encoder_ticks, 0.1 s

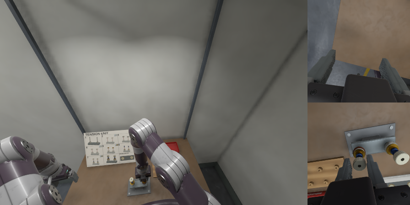R joints -32 57 -2 125 -62 0 -79, 326 -19 145, -1 0 -100, 10 99 0, 33. L joints 37 40 10 103 0 27 -37, 380 429 237, 0 0 -100, 0 -100 0, 94. Torso joints 888. Base. Camera 29 -17 963, 81 -19 -56, -23 -97 0
1681,2696,2027,3475,1340,2046,1144,33,2468,2503,2161,3225,2048,2351,1628,94,888,0,0,2048

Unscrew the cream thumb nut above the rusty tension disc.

1683,2709,2003,3487,1492,2043,1306,33,2468,2503,2160,3225,2048,2352,1628,94,888,0,0,2048
